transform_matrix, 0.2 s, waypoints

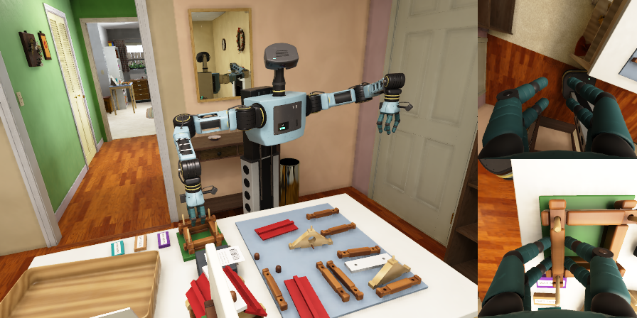R 212 -598 70, 0 0 -100, 96 -27 0, 13, tips 18 -14 130, 19 15 130, -19 15 130, -19 -14 130. L 465 295 302, 0 0 -100, 0 -100 0, 27, tips 19 22 131, 19 -22 131, -19 -22 131, -19 22 131. Base. Camera 1081 -997 674, -76 54 -36, 59 80 -5
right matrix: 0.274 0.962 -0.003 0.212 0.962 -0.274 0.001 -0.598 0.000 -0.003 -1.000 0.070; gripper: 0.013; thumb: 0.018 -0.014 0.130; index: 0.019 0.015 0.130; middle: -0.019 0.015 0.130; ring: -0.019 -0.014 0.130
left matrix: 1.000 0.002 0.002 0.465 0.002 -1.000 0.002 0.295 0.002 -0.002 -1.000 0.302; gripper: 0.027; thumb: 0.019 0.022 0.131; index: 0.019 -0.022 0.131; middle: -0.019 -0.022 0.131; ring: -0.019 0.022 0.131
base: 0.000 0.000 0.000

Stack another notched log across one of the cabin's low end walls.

right matrix: 0.274 0.962 -0.002 0.213 0.962 -0.274 0.003 -0.599 0.002 -0.003 -1.000 0.069; gripper: 0.001; thumb: 0.018 0.007 0.119; index: 0.019 -0.020 0.106; middle: -0.019 -0.019 0.107; ring: -0.019 0.019 0.107
